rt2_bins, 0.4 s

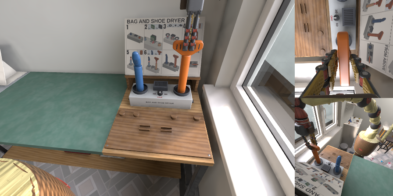R 786 -258 295, 0 0 -100, 95 31 0, 30. Base. Camera 182 -359 517, 67 34 -66, 42 -91 -5

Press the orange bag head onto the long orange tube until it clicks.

0 129 128 134 128 128 128 193 128 128 128
